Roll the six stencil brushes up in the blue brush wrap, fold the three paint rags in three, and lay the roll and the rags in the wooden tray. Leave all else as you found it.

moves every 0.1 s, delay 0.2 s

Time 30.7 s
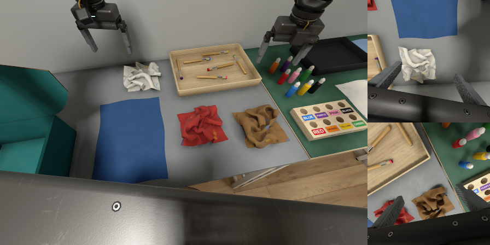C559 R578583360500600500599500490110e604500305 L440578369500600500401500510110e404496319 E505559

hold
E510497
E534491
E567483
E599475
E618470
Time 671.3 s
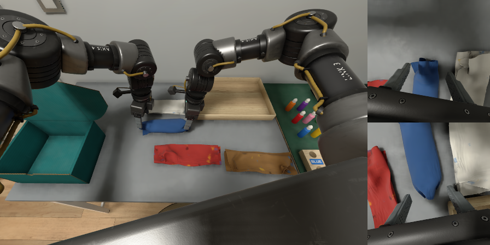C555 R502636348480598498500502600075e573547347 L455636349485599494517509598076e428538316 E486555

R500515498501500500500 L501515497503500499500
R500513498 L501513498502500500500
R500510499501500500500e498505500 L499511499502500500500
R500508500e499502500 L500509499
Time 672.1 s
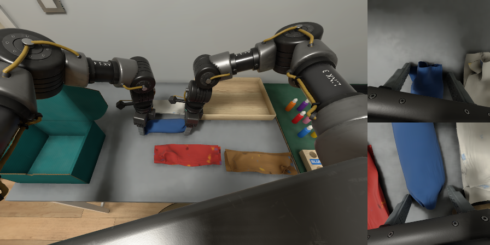C555 R502645348480598499500501600075e572553347 L455645348486599499517503598076e425544316 E486555

hold
R500499499501500500496 L500499500500500500496
hold
R500500500
L500500500500500500496
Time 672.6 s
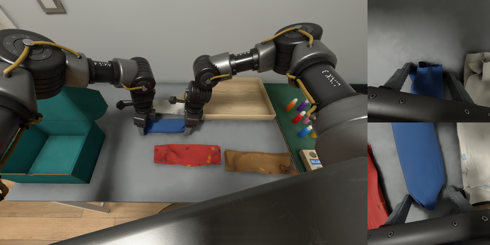C555 R502645347480598500500500600075e572553347 L455645348486599499517503598073e425544316 E486555

R499500500499500500496
L500500499500500500496
R500500500500500500496
L500500500500500500496
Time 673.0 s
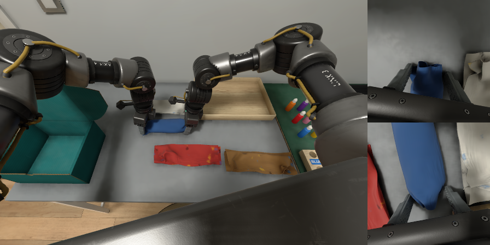C555 R502645347480598499500500600067e572553347 L455645348486599499517503598064e425544316 E486555

R500500499500500500496
L500500500500500500496
R500500500500500500496
L500500500500500500496
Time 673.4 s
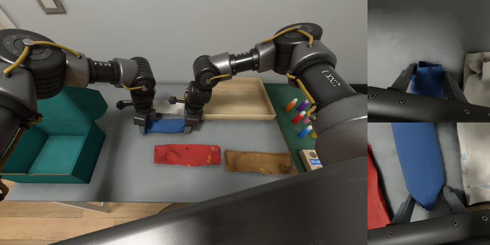C555 R502645347480598500500500600059e572553347 L455645348485599499517503598056e425544317 E486555

R500500500500500500496
L500500499500500500496
R500499500500500500496
L500499500500500500496
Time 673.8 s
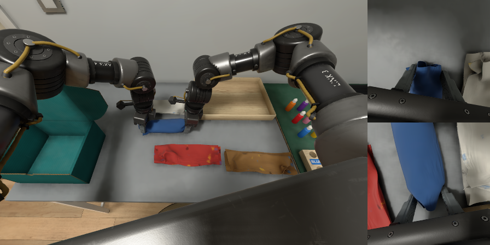C555 R502645347480598500500500600052e572553347 L455646348485599499517503598048e425544317 E486555

R500499500500500500496
L500500500500500500496
R500500500500500500496
L500500500500500500496
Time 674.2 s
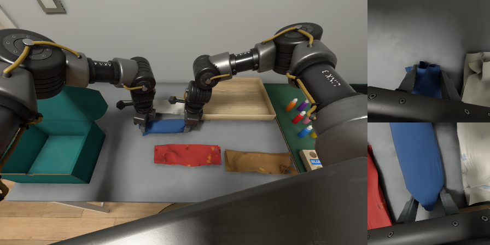C555 R502645348480598500500500600044e572553347 L456645348485599499517503598040e425544317 E486555

R500500500500500500496
L500500500500500500496
R500500499500500500496
L500500499500500500496
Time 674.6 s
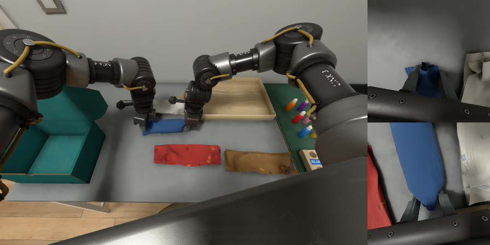C555 R502645348480598500500500600036e572553347 L456645348485599499517503598032e425544317 E486555

R500500500500500500496
L500500500500500500496
R500500500500500500496
L500500500500500500496
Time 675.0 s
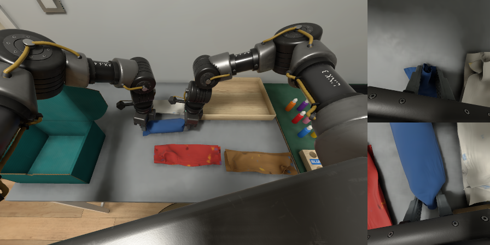C555 R502645347480598500500500600028e572553347 L456646348486599499517503598025e425544317 E486555

R500500500500500500496
L500499500500500500496
R500500500500500500496
L500500500500500500496
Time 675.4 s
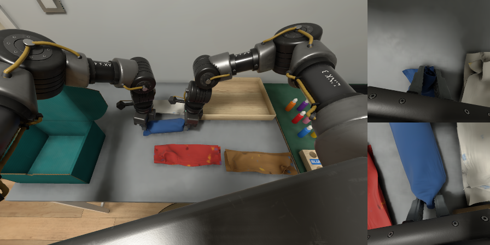C555 R502645348480598500500500600021e572553347 L456646348486599499517503598017e425544317 E486555

R500500500500500500496
L500500499500500500496
R500500500500500500496
L499500500500500500497
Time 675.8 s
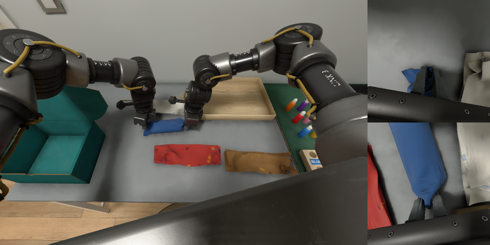C555 R502645348480598499500500600015e572553347 L456645348486599499517503598011e425544317 E486555

R501500499500500500497
L499501500
R501500500500500500497
L499500500500500500497
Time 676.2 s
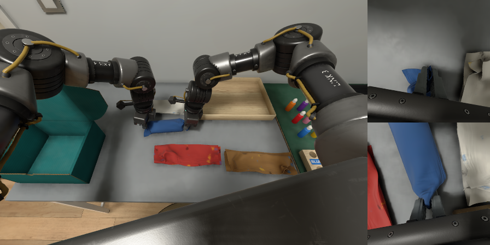C555 R502645347479598499500500600012e572553347 L456645348486599499517503598009e425544317 E486555

R500500500 L499500500500500500506
L499501500500500500506
R500500500500500499497
R500500500 L500500500
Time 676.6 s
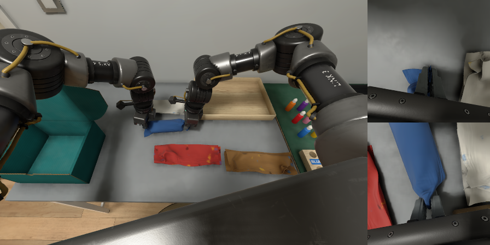C555 R501645348479598499500500600010e572553347 L456645348486599499517503598007e425544316 E486555

hold
R500500500 L501501500
R499500500
hold
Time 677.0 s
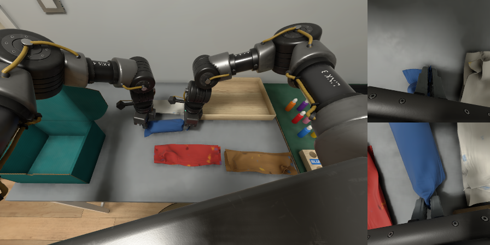C555 R501645348480598499500501600008e571553347 L456645348486599500517503598006e425544317 E486555

hold
R499500500 L501500500
hold
R499500500
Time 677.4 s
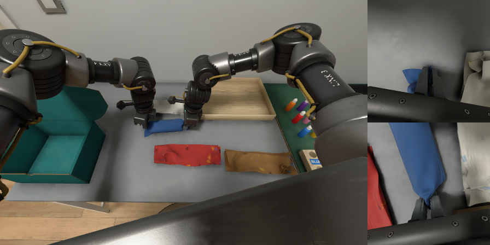C555 R501645348480598499500501600008e571553347 L456645348486599500517503598006e425544317 E486555

L501501499
hold
R499500500500500501497
hold
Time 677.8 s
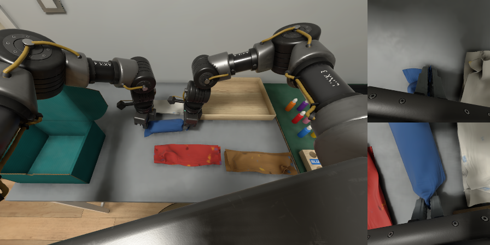C555 R501645348480598499500501600008e571553347 L456645348486599500517503598006e425544317 E486555

hold
hold
hold
hold
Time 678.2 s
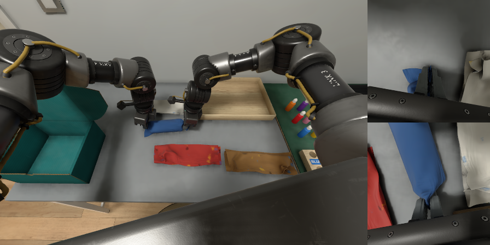C555 R501645348479598499500501600007e571553347 L456645348486599500517503598006e425544317 E486555

hold
hold
hold
hold
R500500500500500500497 L500500500500500500492
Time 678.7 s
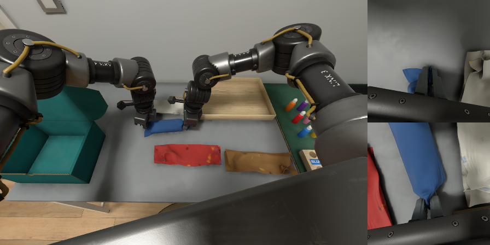C555 R501645348479598499500501600007e571553347 L456645348486599500517503598006e425544317 E486555

hold
hold
hold
R500498500 L501499501
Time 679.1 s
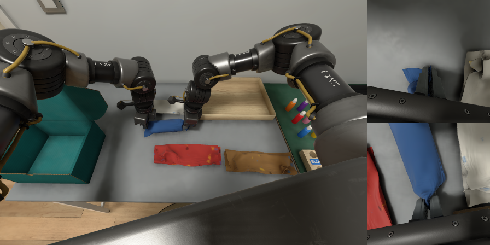C555 R501645348479598499500501600007e571553347 L456645348486599500517503598006e425544317 E486555

R500496500 L501497501
R501494501500500499500 L501494501500499500500
R501492501 L501492501
R501490501 L501490501
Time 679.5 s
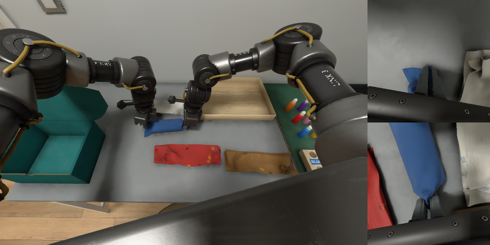C555 R501644348479598499500501600007e571552347 L457645348486599499517503598006e425543316 E486555

R501489501 L501490501500499500500
R501489501 L501489501
R501489501 L501489502500499499500
R501490501500500499500 L501489502500499499500
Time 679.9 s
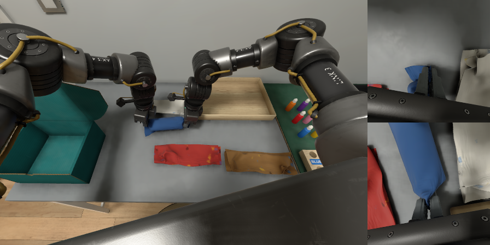C555 R501640348480598499500501600007e572550347 L457641349486599499516503599006e425541316 E486555

R501490502 L501490501
R500492501 L501492500500499500500e501491499
R501493501 L501494501
L501496501500499500500
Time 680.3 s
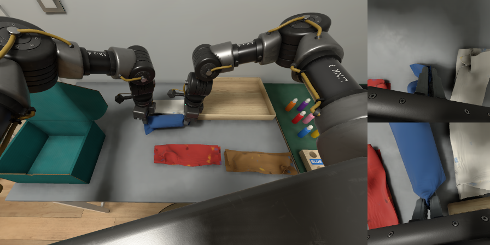C555 R502636349481598499500501600007e572547347 L457637349487599499515503599006e425538316 E486555

hold
hold
hold
hold
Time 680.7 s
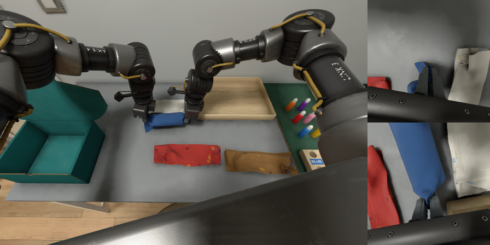C555 R502635349481598499500501600007e572546347 L458635350487599499514503599006e425536316 E486555

hold
hold
hold
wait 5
R502496502501500500500 L502496501
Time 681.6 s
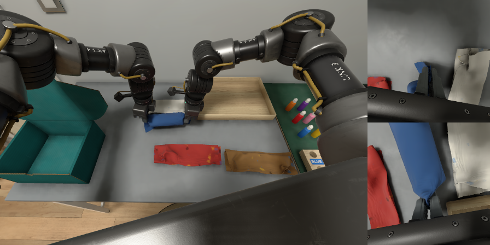C555 R502635349481598499500501600007e572546347 L458635350487599499514503599006e425536316 E486555

R504492504 L505492503501499499500
R507488506501500500500 L508488506502499499500
R509485508501500500500e507487498 L510486508503499499500
R511483509502500500500e509484497 L511483509503499499500
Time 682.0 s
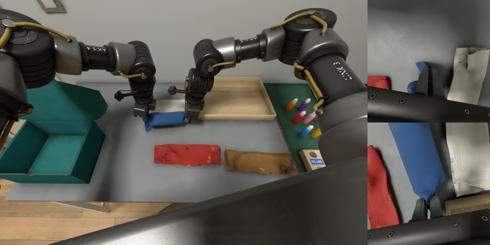C555 R503633350481598500500500600007e574544346 L459633350488599500513502599006e426535316 E486555

R513481510502499500500 L513481508504498498500
R514481509503498499500 L514481506504498498500
R513480509504498499500 L514480505505497497500
R512484507505498499500 L512484503504497498500
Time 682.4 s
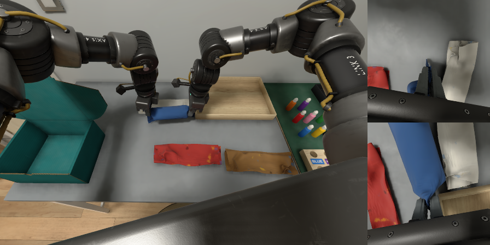C555 R508625354481598502499497600007e579537345 L463626353490599504511497599006e428530315 E486555

R511486506504498500500 L511486503504498498500
R509489505503498500500 L509489502503498498500
R507492504502498499500 L507492501503498498500
R503495502502499499500 L504496500
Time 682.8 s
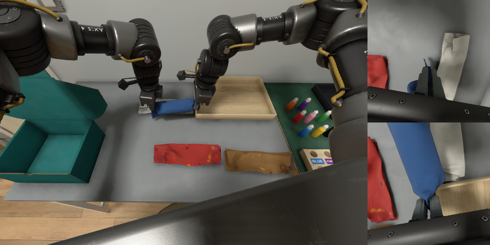C555 R513619357482598508496492600007e583533344 L468619355493599509508491599006e428527315 E486555

hold
hold
R500500500
L500499500
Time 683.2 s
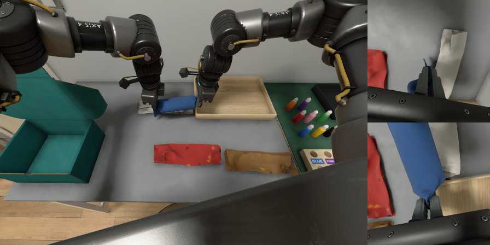C555 R514617357483598509495490599007e583532343 L470618355494599511507489599006e428526314 E486555

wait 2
L500500500
B500500499
B500500498
B501500497
